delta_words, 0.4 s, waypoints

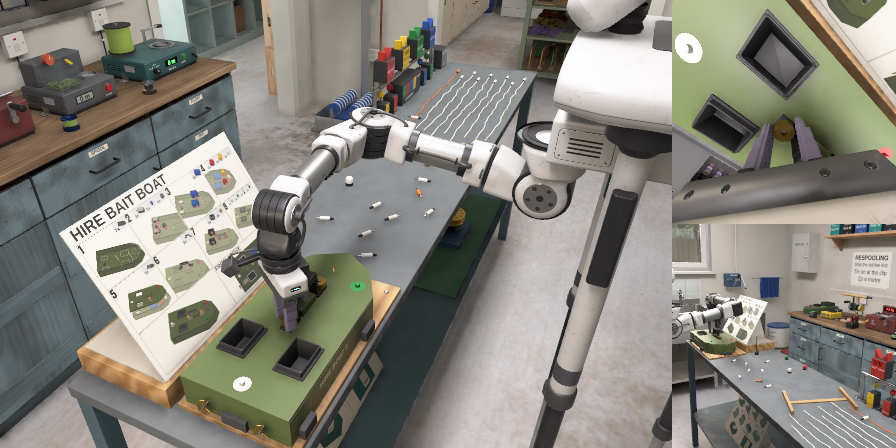R -102 688 750, 0 100 0, -47 0 88, 31. Base. Camera 790, -1 55 84, 100 2 0

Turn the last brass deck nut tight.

R right 1 near 1 ccw 53 open 11 B500500500
